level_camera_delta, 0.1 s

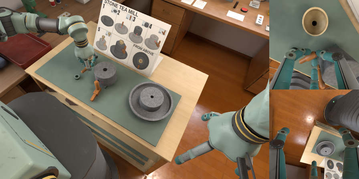R 210 399 92, 0 100 0, -77 0 64, 142, tips 0 -82 147, 71 41 147, -71 41 147. L -198 672 573, 7 100 -3, 75 -3 66, 17, tips 0 15 145, 17 -9 146, -15 -7 146. Base. Camera 1525, 6 84 54, 100 -7 0

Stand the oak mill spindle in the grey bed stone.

R500500500 L500498500500500500485t500497499i492502497m507503497 B500500500
